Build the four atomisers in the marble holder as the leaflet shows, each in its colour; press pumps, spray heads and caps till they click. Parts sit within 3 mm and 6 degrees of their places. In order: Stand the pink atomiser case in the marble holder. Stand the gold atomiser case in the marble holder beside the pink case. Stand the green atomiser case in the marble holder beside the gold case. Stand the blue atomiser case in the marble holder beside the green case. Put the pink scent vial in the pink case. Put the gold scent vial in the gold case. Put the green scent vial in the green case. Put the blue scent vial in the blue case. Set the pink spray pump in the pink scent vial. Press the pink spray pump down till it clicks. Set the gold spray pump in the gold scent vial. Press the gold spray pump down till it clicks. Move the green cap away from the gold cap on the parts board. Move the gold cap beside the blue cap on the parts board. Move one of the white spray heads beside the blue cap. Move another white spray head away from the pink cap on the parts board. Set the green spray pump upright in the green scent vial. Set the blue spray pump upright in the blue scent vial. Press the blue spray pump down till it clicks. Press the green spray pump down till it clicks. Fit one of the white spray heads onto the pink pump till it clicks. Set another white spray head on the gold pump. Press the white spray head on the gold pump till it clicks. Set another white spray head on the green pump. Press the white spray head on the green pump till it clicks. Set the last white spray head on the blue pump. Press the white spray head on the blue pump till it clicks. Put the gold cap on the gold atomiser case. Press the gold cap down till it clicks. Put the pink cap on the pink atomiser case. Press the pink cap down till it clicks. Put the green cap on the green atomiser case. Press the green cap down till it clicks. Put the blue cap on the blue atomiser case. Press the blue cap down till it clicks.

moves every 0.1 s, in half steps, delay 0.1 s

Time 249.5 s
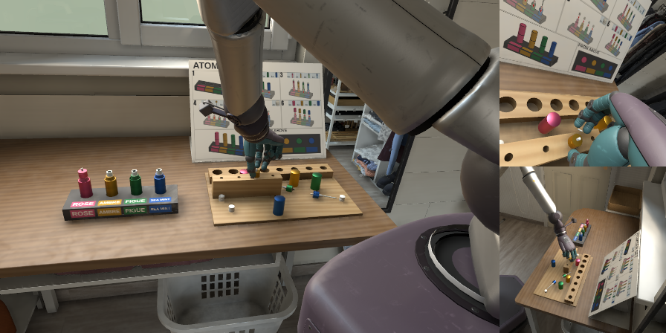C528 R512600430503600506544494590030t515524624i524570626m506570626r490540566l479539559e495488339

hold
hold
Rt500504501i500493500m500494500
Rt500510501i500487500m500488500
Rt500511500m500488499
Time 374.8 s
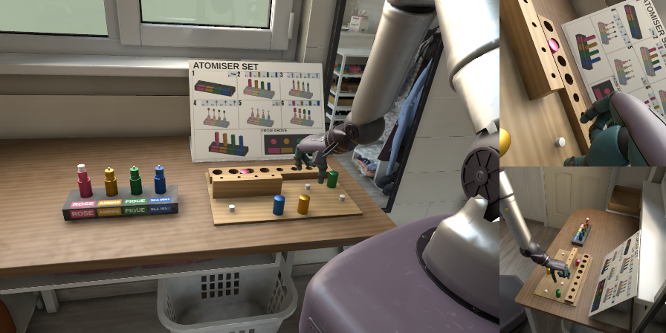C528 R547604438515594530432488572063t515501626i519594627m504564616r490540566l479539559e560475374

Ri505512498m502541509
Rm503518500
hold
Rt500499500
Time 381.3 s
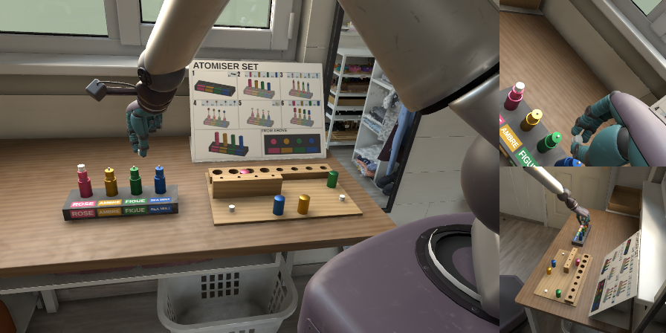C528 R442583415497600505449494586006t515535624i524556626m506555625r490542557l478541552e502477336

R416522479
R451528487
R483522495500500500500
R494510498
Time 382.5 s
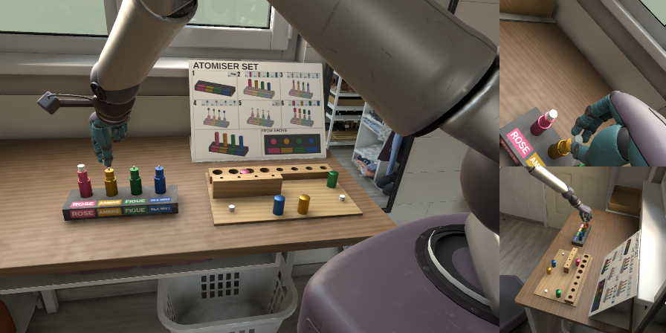C528 R429588412497600506448493585006t515535624i524556626m506555625r490542557l478541552e494485333

hold
hold
R502502501501500503500i499496498m500497499
R504506502500500504500
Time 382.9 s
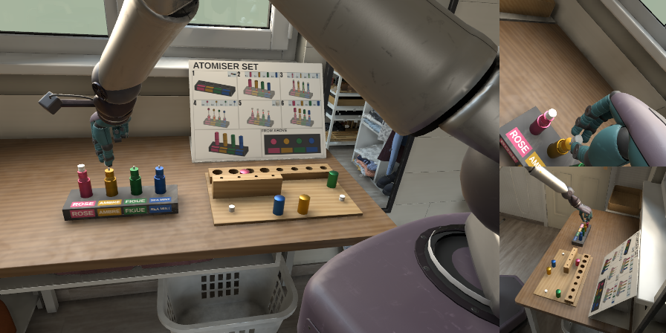C528 R430588412496600506448493585006t515535624i524556625m506555625r490542557l478541552e494485333

R504508502
R504508500t500505499i499497499m500498499
R503506499
R503504499r500500501
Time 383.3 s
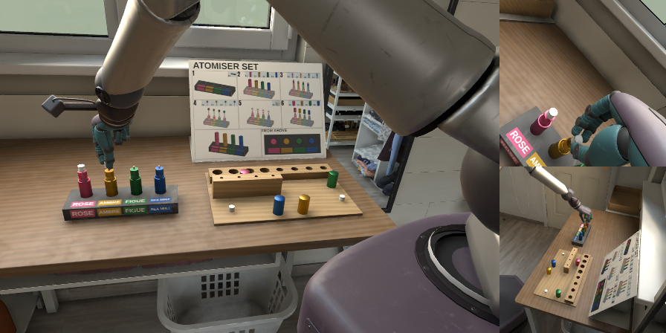C528 R430590412495600506448492585006t515534624i524556625m506555625r490542557l478541552e494486334

hold
hold
hold
R503500499
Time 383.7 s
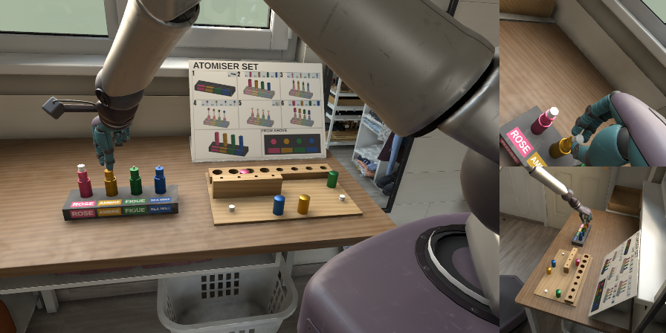C528 R430590412495600506448492585006t515534624i524556625m506555625r490542558l478541552e494486334

R503502499t501506498
Rm500497499
Rt501507498r499500499
hold
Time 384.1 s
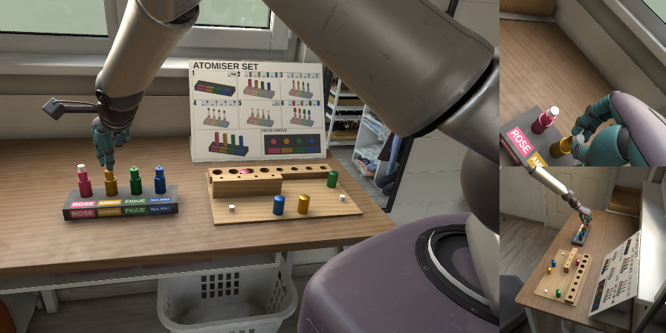C528 R430591412495600506448492585006t515535624i524556625m506555625r490542558l478541552e494486334

Ri499496499
hold
Rt501508498i498494498m500496499
Rt501515495i498491496m500493497
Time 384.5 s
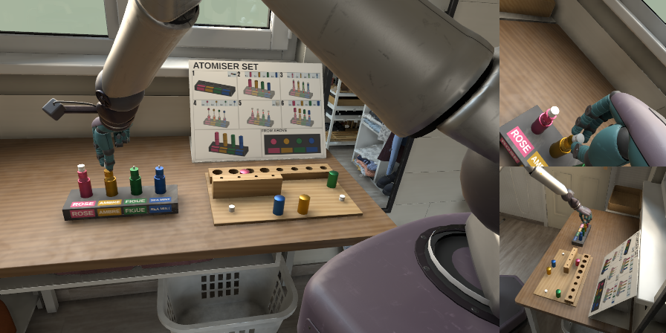C528 R430591412495600506448492585005t515535624i524556626m506554625r489542558l478541552e494486334

Rt502520492i497488495m499491495
R502500501t502521492r500501499l500500499
Rt503522492i497488495m499491495
Ri498487495r500501498
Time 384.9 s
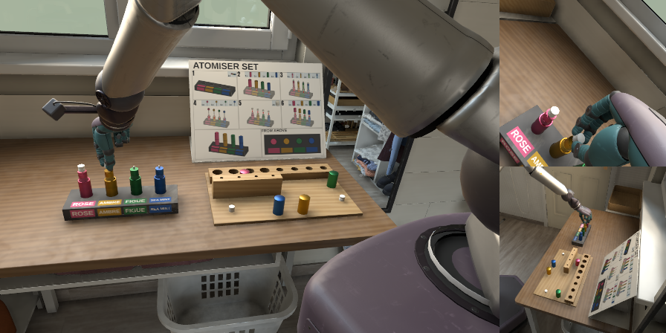C528 R430591412495600506448492585003t515537624i523556625m505553624r490543557l478542552e494486334

R501500498
Rt502520492
Ri496485494
Rt502511496i496488495m500498499l500500499
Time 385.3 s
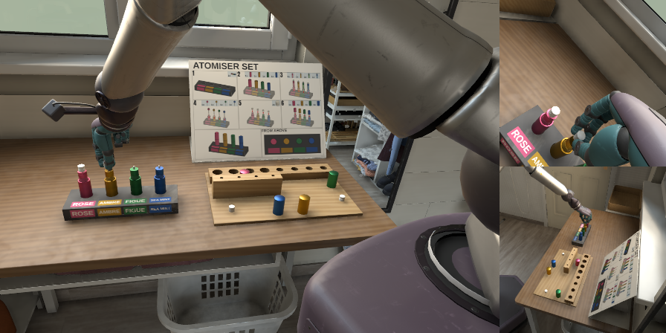C528 R429591412495600506448492585000t515539623i525557626m505550623r490543556l478541551e493487334

Rm500499500
Ri497487495
R503496499t501510496i498489496m501500500
R503482499t501508498i498490497m501501501
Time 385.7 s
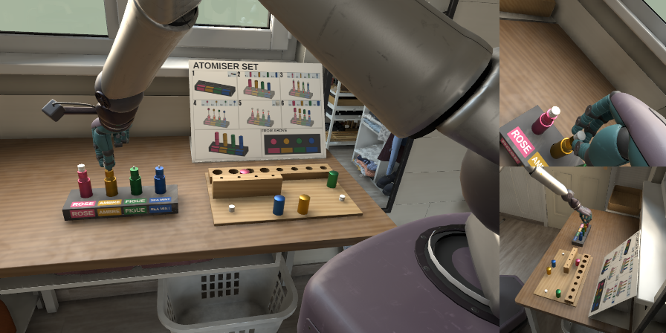C528 R429591412495600506448492585000t515539623i524557626m505551624r490543556l478541550e493487334

R506468492t501506498i498491497
R511476465t501505499m500501501
R515500435t501504499i498492497
R518532414m500501501
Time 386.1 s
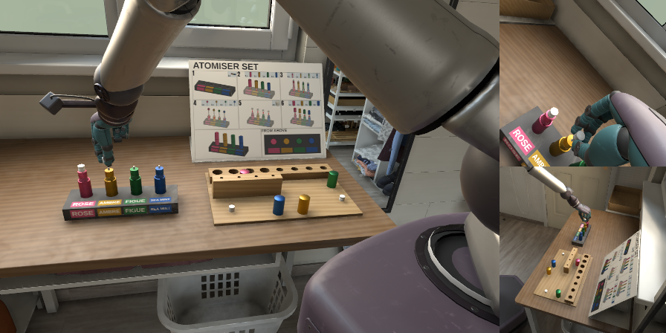C528 R431588407495600506448492585002t515538624i525557626m506552625r490543556l478541550e494483329

R521554411l501500501
R522570414
R520576419r500500501
R517576431
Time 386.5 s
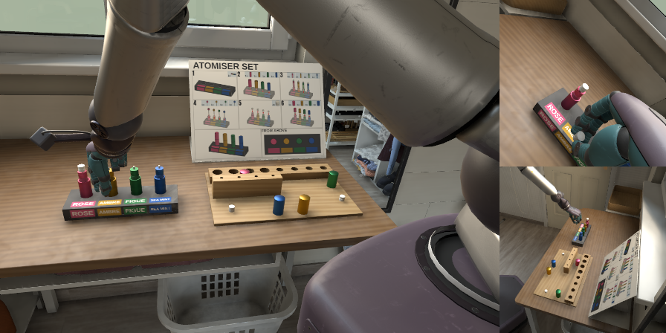C528 R434600391495600506448492585002t515537624i525557626m506552625r490543556l478542551e489487316

R515576445
R510566467
R506550485
R503526497
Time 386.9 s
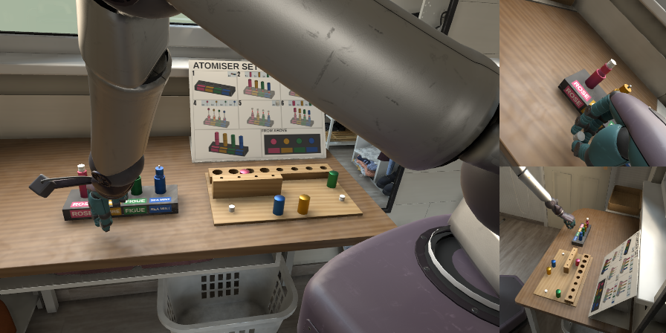C528 R436612384495600506448492585002t515537624i525557626m506552625r490543557l478541551e484495310

R503510499
hold
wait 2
R503504499
R503508499t502505498i497492497r500500499
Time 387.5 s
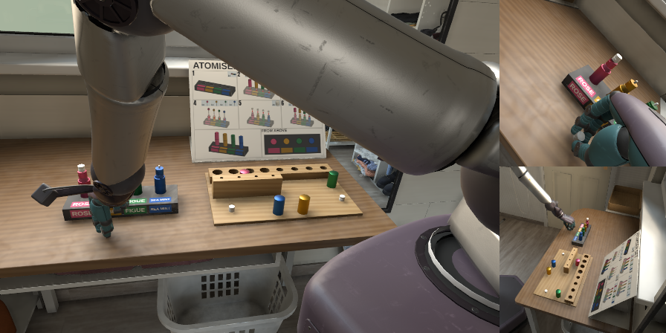C528 R436614384495600506448492585002t515537624i525557626m506552625r490543557l478541551e484496310

R503512499
R502510501
hold
R503498499
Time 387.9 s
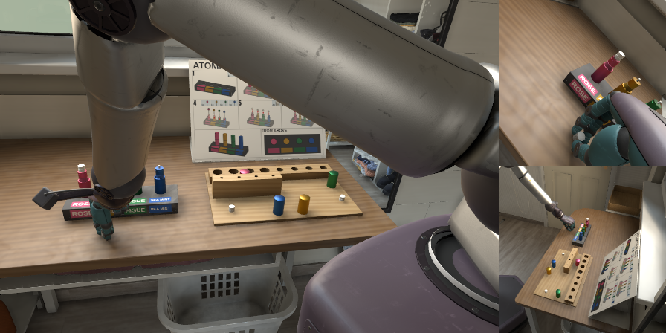C528 R436615384495600506448492585002t515537623i524557626m506551625r490543556l478541551e483498311

hold
hold
hold
hold
hold
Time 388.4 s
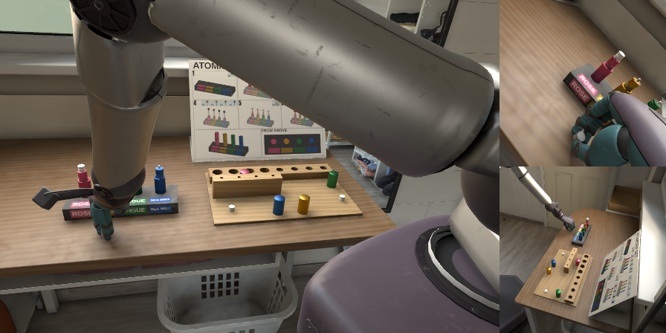C528 R436615384495600506448492585003t515537623i524557626m506552625r490543556l478541551e483497311

Rt501504499i499495498
Rt500501500i500499500
Rt500498500i500501500m500502500
Rt500496500i499503500m500504500
Rt500492500i500506499m500509500r500500501l500500501
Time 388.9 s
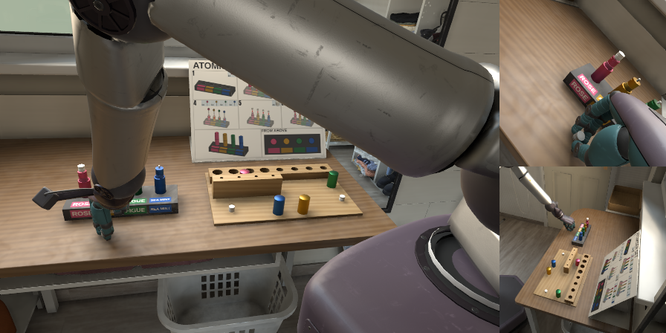C528 R436615384495600506448492585005t515536623i525559626m506553625r490543556l478541551e483497311

Rt500488501i500509499m500516500r500498503
Rt500487501i500507499m500512500r500498506l501498505
Rt500489501i499503500m500506500r500499504l500499503
Rt500491500r500500503l501497504
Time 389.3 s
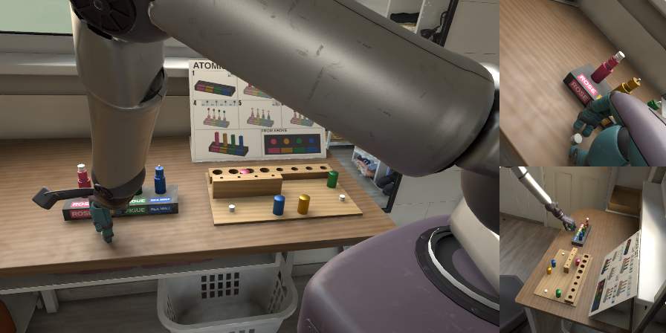C528 R436615384495600506448492585026t515526624i524567625m506567625r490541560l478540554e483497311

Ri500499500r500500502l501498503
Rt500495501r500500502l501499503
R502498501r500500502
R502496501t499498501r500500502
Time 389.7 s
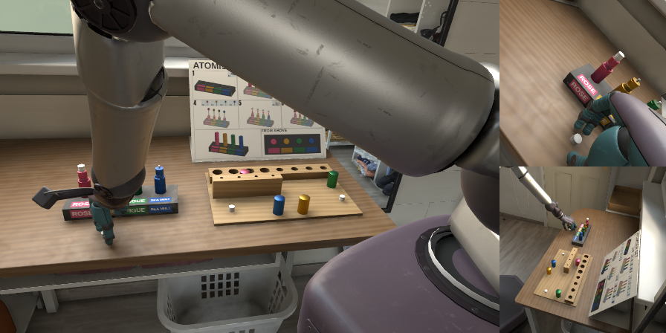C528 R436615384495600506448492585030t515521624i524567625m506567625r490541563l479538558e483497311

Rl500500501
Rt499500500
Rt499501500r500499501l500501501
Rt500502500
Rt500503500
Rt500503500
hold
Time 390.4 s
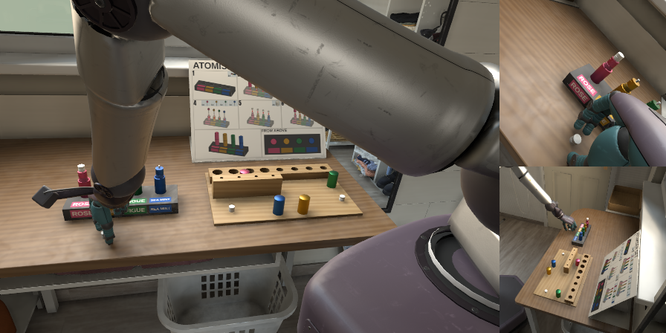C528 R436615384495600506448492585028t515523624i524567625m506567625r490540566l478539559e483497311

R502498496t500502500
R501498494501500498500t500503500
R500498489t500503500
R500498491499500497500
hold
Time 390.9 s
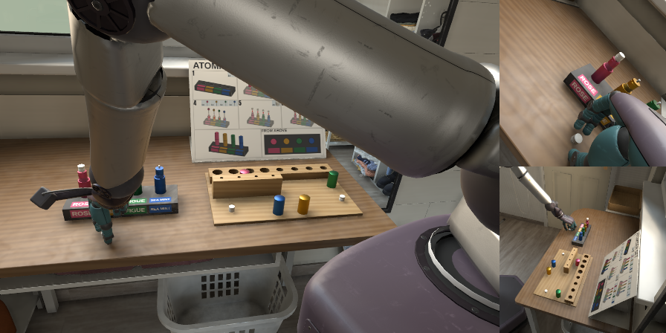C528 R435615383496600506448493585025t515526624i524567625m506567625r490540566l478539559e483497309

hold
hold
Rt500501500m501499500
Rt500505500i500496500m501495500
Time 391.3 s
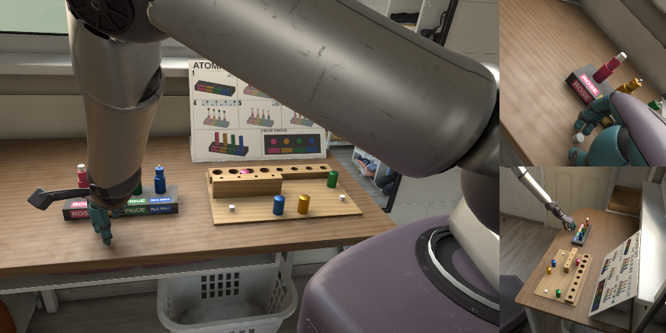C528 R435615383497600505448494585025t515527624i524567625m506567625r490540566l478539559e483497309

hold
Rt500505500i500496500m500495500
Rt500504500i500496500m500495500
Rt500504500i500496500m500495500
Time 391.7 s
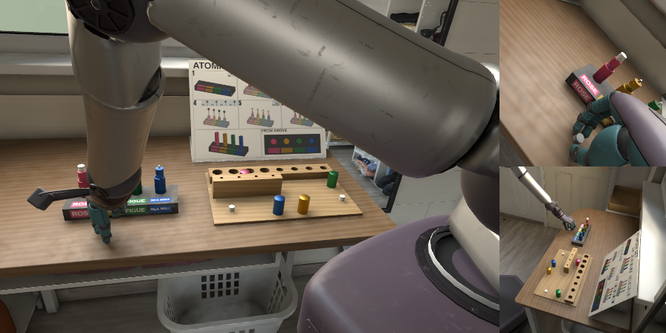C528 R435615383497600505448494585014t515533624i524562625m507561625r490540566l478539559e483497309

Rt500504500i500496500m500495500
Rt500505500i500496500m500495500
Rt500499500i500496500m499500500
Ri500495500
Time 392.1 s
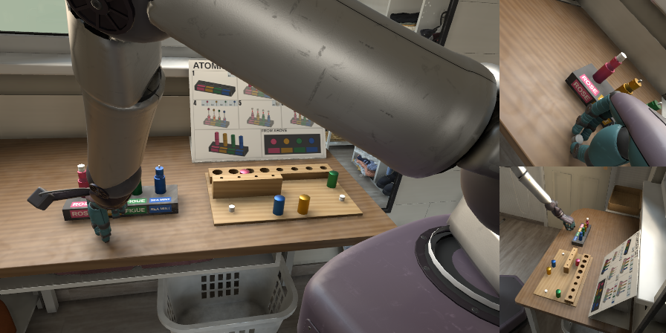C528 R435615383497600505448494585008t515535625i524557625m507557626r490540566l478539559e483497309

Rt500499499i500495500
Rt500506499i499500500m500497499
Rt501511497i499500499m500495498r500500498l500500498
R502484501t501508498m500496499r500500497
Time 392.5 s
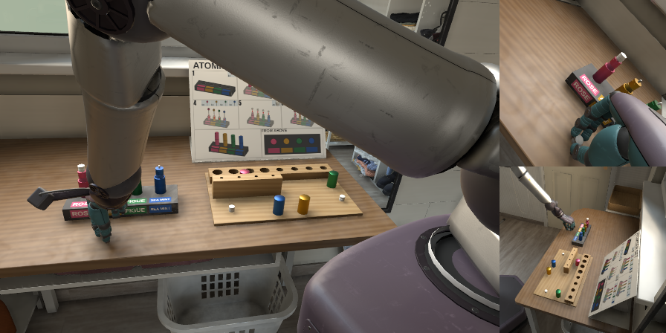C528 R435615383497600505448494585006t515535624i524556626m506557625r490540565l478539559e483497309

R502462505t501505499m500497499l501500497
R498434521t500505499i499496499r500500497
R493412545m500496498l501501498
R488402569t500506498r500501497l500501498
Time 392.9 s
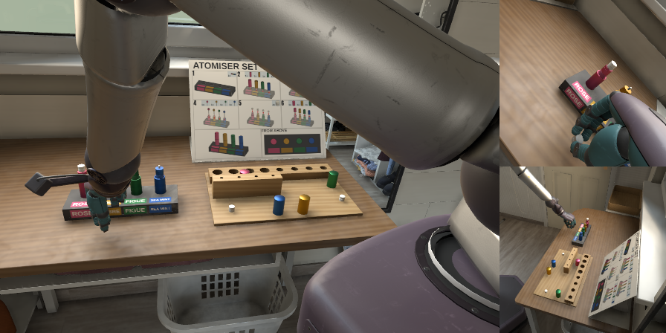C528 R435605386497600505448494585006t515535625i524556625m506557626r490540562l479540556e487490312

R483402589t500507498
R482412597l500500498
R481424603
R486450588r500501499l500500499
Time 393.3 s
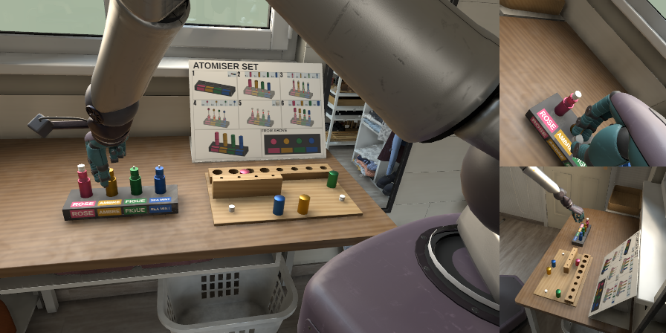C528 R431589403497600505448494585006t515536625i523556626m506557625r490541560l479540554e493483326

R490482563
R495502533
hold
R501500503
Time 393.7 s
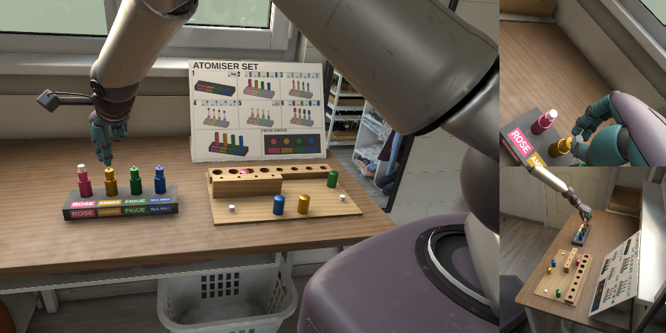C528 R429587412497600505448494585006t515536625i523556626m506557625r490542559l478540553e494485333

hold
hold
R503500499
R504506500502500501500t501511497i499495498m500495498
R504510500503500503500t501516495i499493497m500492497r500501499l500501499
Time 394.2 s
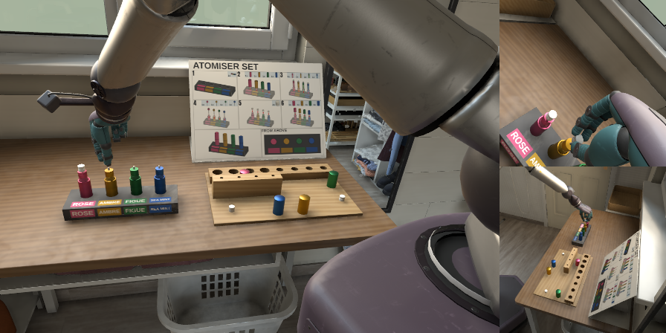C528 R429588412497600506448493585006t515536624i523556625m506557625r490542559l478540553e494485333

R504512500t501517494i499492497m500492496r500501498
R504510500m499491496l500501498
R503508499r499501498
R503506499500500500500
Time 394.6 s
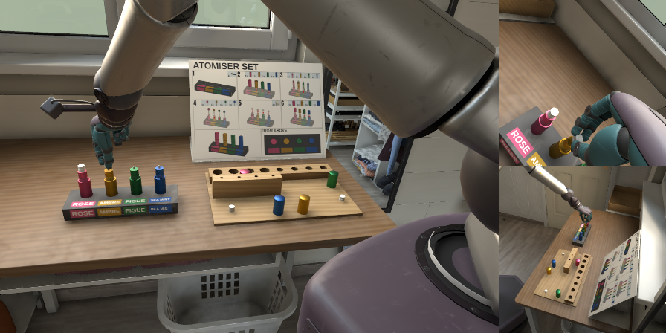C528 R430590412495600507448492585004t515537624i524555625m506556625r490543557l478542552e493486333

Rt501517494i498492497m500491496
Rt501519493i497491496m500489495r500500499
Rt502521492i497490496m500488494
Rt502522491
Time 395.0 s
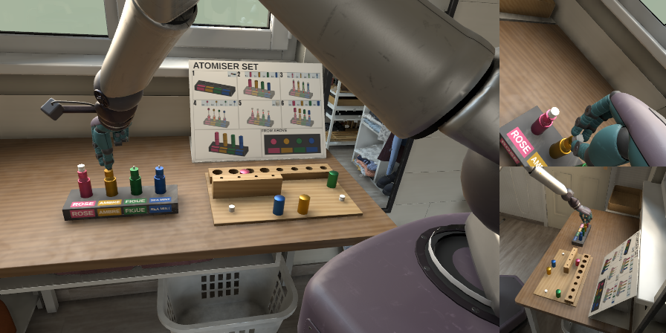C528 R430590412495600507448492585003t516537624i524555625m506556625r490543556l478542551e493486333

hold
hold
R503506497506500502500
R504510495508500506500
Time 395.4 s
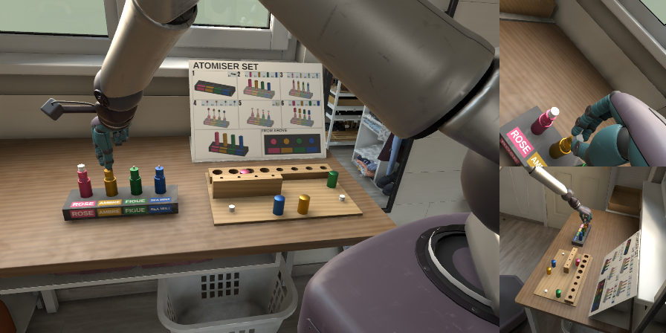C528 R430590412495600508448491585003t516537624i524555625m507556625r490543556l478542551e493487332

R507512494508500506500
R506514496506500502500
R504516500495500496500
R502514501486500492500
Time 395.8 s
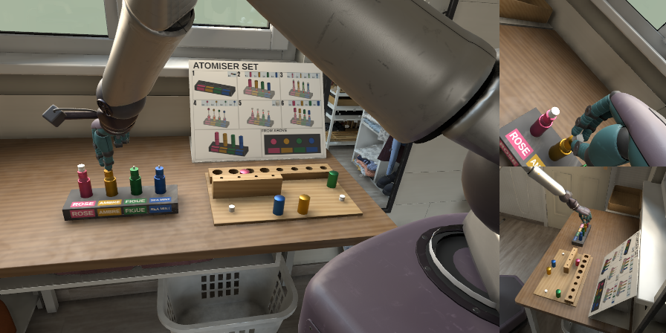C528 R429591412493599511448487584003t516538624i524555625m507556625r490543556l478542551e491488330

hold
R504512500495500496500
hold
hold
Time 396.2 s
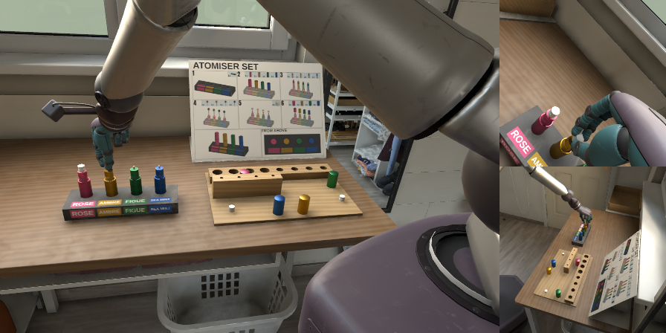C528 R429591412495600507448491585003t516538624i524555625m507556625r490543556l478542551e493487333

hold
R505506498
R505500498
R503498497
R503496499
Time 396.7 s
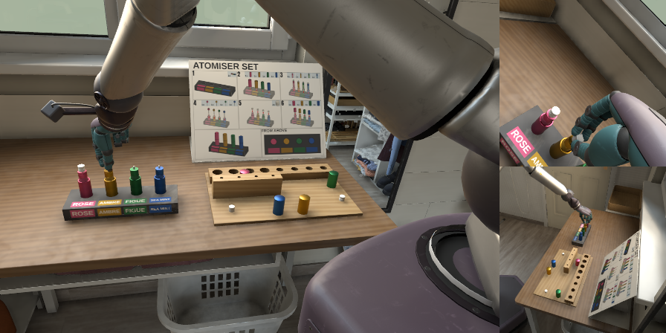C528 R430591412496600507448492585003t516538624i524555625m507556625r490543556l478542551e493487333

R503496499
Rm498487493
Rt500514495i498493497m499490495
hold
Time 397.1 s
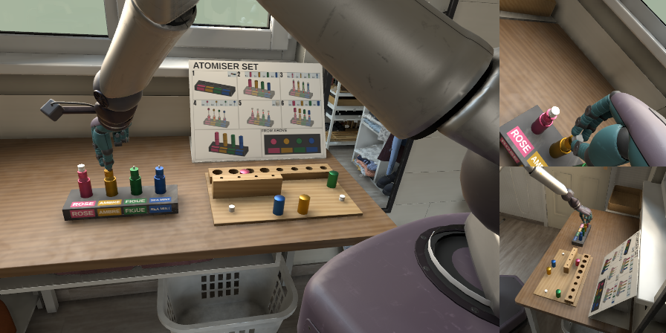C528 R430591412496600507448492585003t516538624i524555625m505556625r490543556l478542551e493487333

hold
Rt500508498i499496499m500495498
Rt500501500i500499500m499500500
Rt500499500i500502500m499502500
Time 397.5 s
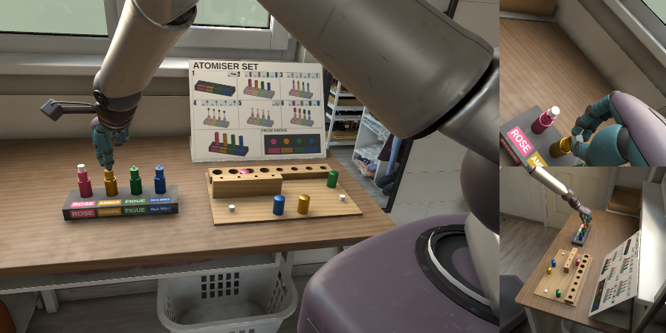C528 R430591412496600507448492585005t516536625i524556625m506556625r490543556l478542551e493486333

Rt500497500i500504500m499504500
Rt500491500i501511500m499510500r500499502l500500501
Rt499490500i500512500m500511500r500500504l500500503
Rt499493500i500508500m501507500r500499504l501498505
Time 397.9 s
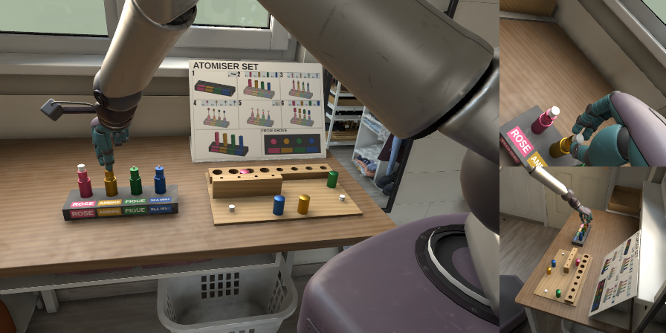C528 R430591412496600507448492585017t516531625i524563625m505563625r490542557l478542552e493487333

Ri499502500r500498506l501499503
Rr500498505l501498505
Rr500499504
hold
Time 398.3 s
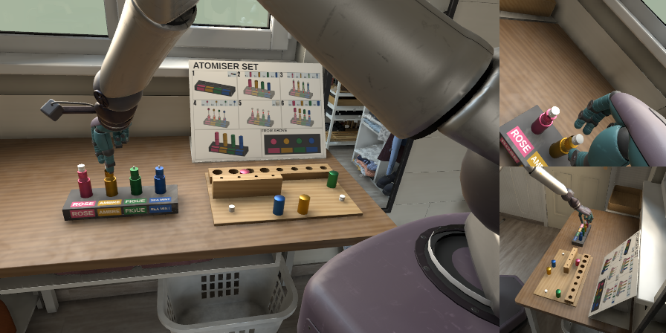C528 R430591412496600507448492585027t515526625i524568625m506568625r490540564l479540557e493487333

Rt500501500r500500502l500500502
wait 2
R503492499
R503484499
R503468499
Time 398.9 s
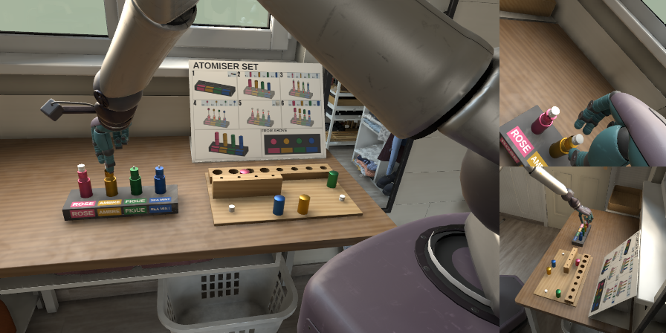C528 R430590412496600507448492585026t515527625i524567625m506568625r490540566l478539560e493486333

R503454499
R503448499
R503452499
R503466499
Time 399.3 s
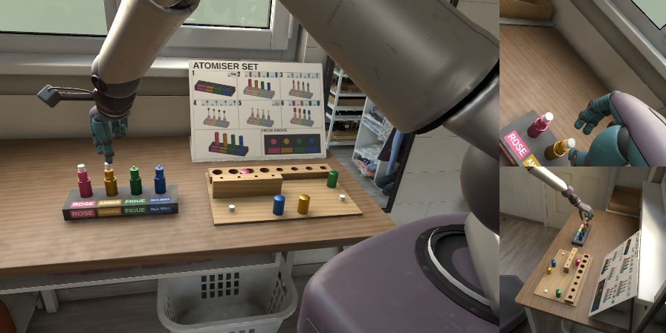C528 R430582412496600507448492585026t515527625i524567625m506568625r490540566l478539560e496481331

R503480499
hold
hold
hold
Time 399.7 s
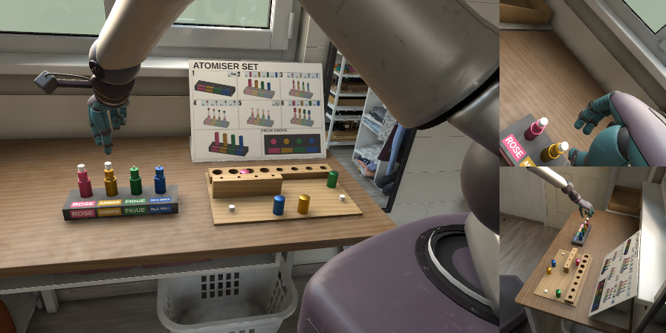C528 R430579412496600507448492585026t515527625i524567625m506568625r490540566l478539560e497480331

R501498498499500502500
R495500496500496504500
R482504490502492512500
R470506485504488517500e500504509
R460504482507484523500e499506508
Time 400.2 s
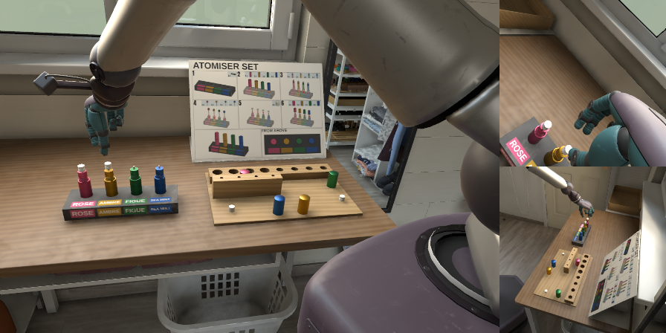C528 R426580411490599507445489583026t515527625i524567625m506568625r490540566l478539560e497480332

R458500486512486527500
R465494496520492528500e501508513
R478492506526500526500e502508516
R498492519529508519500e502508516
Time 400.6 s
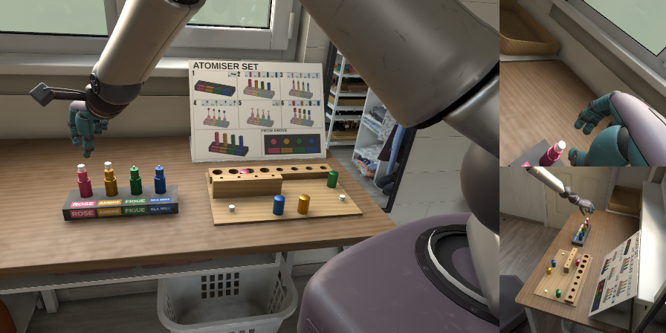C528 R418580409473595516443471577026t515527625i524567625m506568625r490540566l478539560e498481334

R517496527530516511500e502506516
R532500527527520503500e500506515
R538504523523522497500e500506511
R536504518518520495500e499506508
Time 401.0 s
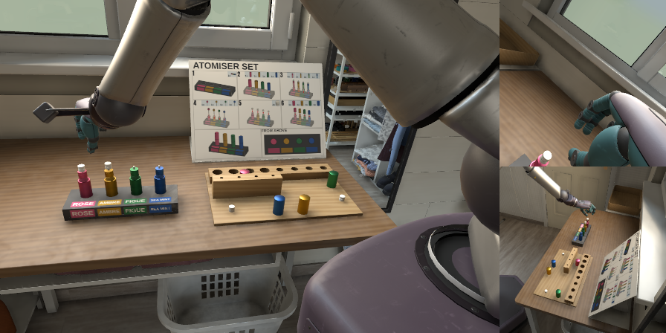C528 R422579415473589535453456576026t515527625i524567625m506568625r490540566l478539560e498482337

R528502512511514496500e500504504
R515500505
hold
hold
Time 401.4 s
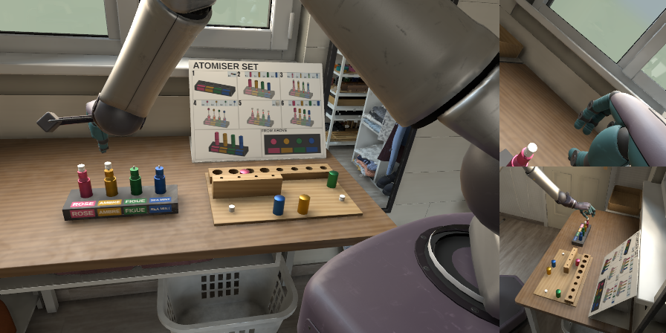C528 R426580417477588541457453577026t515527625i524567625m506568625r490540566l478539560e498482338

R503498499
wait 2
Rt515507500i501511501m501505502r500500501
Rt540524492i503536498m501524504r500500517l501499506
Rt550543476i503557486m500558497r497526548l497508530
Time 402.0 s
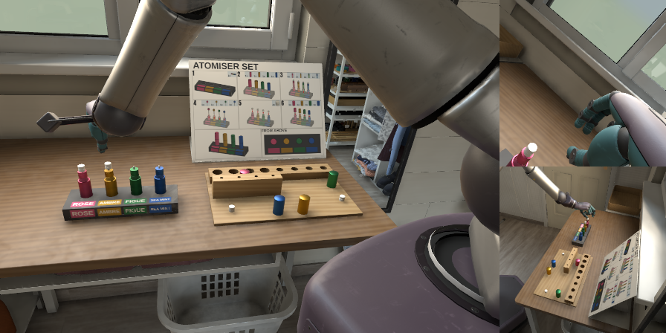C528 R426580417477588541457453577030t531533625i525580626m507575628r490540570l479539561e498482338

Rt536556461i502561473m498570482r493578546l487543543
Rt503558455i500536479m497559472r493598516l479576523
Rt490538470i499516487r496576488l481571499
Rt489517487i500507493m499512489r499533482l494541485
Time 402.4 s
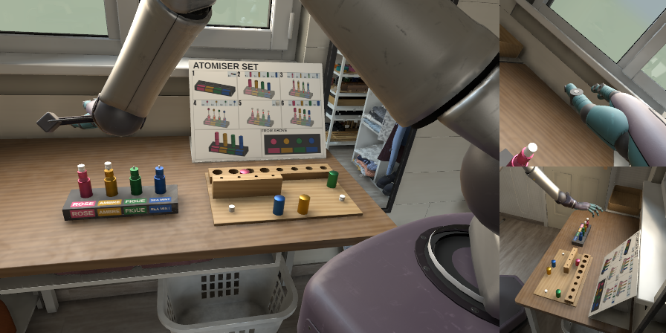C528 R426580417477588541457453577030t563599577i526637603m504650605r483632609l460606598e498482338

Rt492504499i500506494r500510491l500513491
R503500499t496502500m500501499r500506494l502507493
R503514499
R503530499t499501499
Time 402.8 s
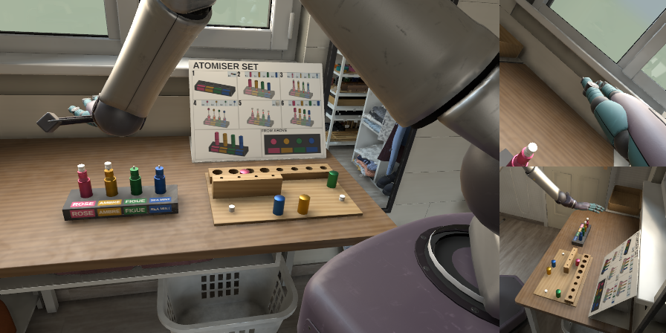C528 R426581417477588541457453577029t556604575i526643597m504653602r483644598l460622586e498483338

R503550499
R503564499
R503574499
R503578499
